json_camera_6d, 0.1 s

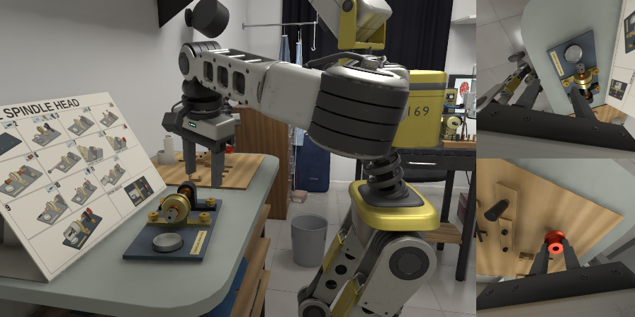R -37 -53 1365, 13 99 -9, 93 -9 36, 27. L -65 29 653, -4 88 46, -76 -33 57, 59. Base. Camera 1229, -2 -97 -26
{"right": {"position": [-0.037, -0.053, 1.365], "rotation": [-0.348, 0.128, 0.929, 0.928, -0.093, 0.360], "gripper": 0.027}, "left": {"position": [-0.065, 0.029, 0.653], "rotation": [-0.653, 0.331, -0.681, -0.756, -0.328, 0.566], "gripper": 0.059}, "base": [0.000, 0.000, 0.000]}

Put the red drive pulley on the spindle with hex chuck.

{"right": {"position": [-0.042, -0.055, 1.321], "rotation": [-0.055, 0.249, 0.967, 0.998, -0.027, 0.064], "gripper": 0.000}, "left": {"position": [-0.073, 0.010, 0.708], "rotation": [-0.483, 0.583, -0.654, -0.875, -0.286, 0.391], "gripper": 0.059}, "base": [0.000, 0.000, 0.000]}
